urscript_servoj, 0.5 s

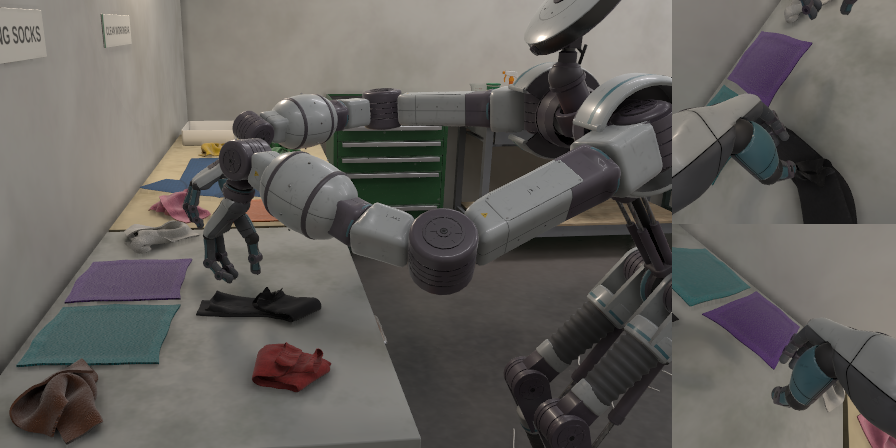R joints 115 44 -88 80 67 -55 34, 939 -254 912, 0 0 -100, 99 14 0, 46, tips 21 25 153, 30 91 155, 6 91 155. L joints 97 20 -56 75 56 -91 16, 859 42 888, -32 16 -94, -84 42 35, 40, tips 21 -28 153, 30 -89 155, 6 -89 155. Torso joints 391. Base. Camera 817 1332 1394, -12 -95 -30, -99 12 1
servoj([2.0102, 0.7684, -1.5441, 1.3891, 1.1650, -0.9647, 0.5966]) # right
rq_move(157) # right
set_thumb([0.021, 0.025, 0.153]) # right
set_index([0.030, 0.091, 0.155]) # right
set_middle([0.006, 0.091, 0.155]) # right
servoj([1.6890, 0.3459, -0.9707, 1.3048, 0.9702, -1.5927, 0.2858]) # left
rq_move(169) # left
set_thumb([0.021, -0.028, 0.153]) # left
set_index([0.030, -0.089, 0.155]) # left
set_middle([0.006, -0.089, 0.155]) # left
set_torso([0.391])
set_base([0.000, 0.000, 0.0000])

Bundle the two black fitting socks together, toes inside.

set_index([0.030, 0.090, 0.155]) # right
servoj([1.6386, 0.3729, -0.9468, 1.3683, 0.7690, -1.4473, 0.5419]) # left
rq_move(161) # left
set_thumb([0.021, -0.025, 0.153]) # left
set_base([0.000, 0.000, -0.0001])
